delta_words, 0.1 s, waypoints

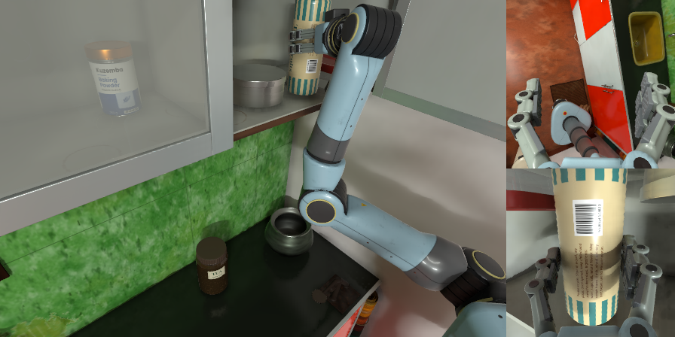R 132 124 686, -21 25 95, -98 1 -22, 71. L 122 315 -365, -59 80 5, -41 -36 84, 104. Camera 952, 2 57 82, 100 -3 0

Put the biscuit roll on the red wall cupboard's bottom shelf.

R down 5 tipaway 0 close 8 L near 1
